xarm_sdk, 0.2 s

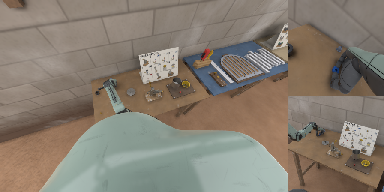R 761 72 -3, 1 0 -100, 98 -21 1, 10, tips 22 35 128, 24 75 130, 8 53 82, -13 48 73. Base. Camera 91 -24 863, 46 -18 -87, -36 -93 0
arm.set_servo_cartesian([760.7, 72.1, -2.7, 179.6, -0.3, 77.9])
arm.set_gripper_position(73)
arm.move_thumb(22.4, 34.9, 128.5)
arm.move_index(23.6, 75.4, 130.0)
arm.move_middle(8.0, 52.5, 82.5)
arm.move_ring(-13.4, 48.1, 73.2)
base.move(0.0, 0.0, 0.0)

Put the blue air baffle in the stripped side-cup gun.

arm.set_servo_cartesian([760.8, 72.1, -3.8, 179.8, -0.2, 77.9])
arm.set_gripper_position(0)
arm.move_thumb(22.3, 38.7, 127.4)
arm.move_index(24.6, 70.5, 129.0)
arm.move_middle(8.0, 52.5, 78.5)
arm.move_ring(-13.5, 49.1, 70.2)
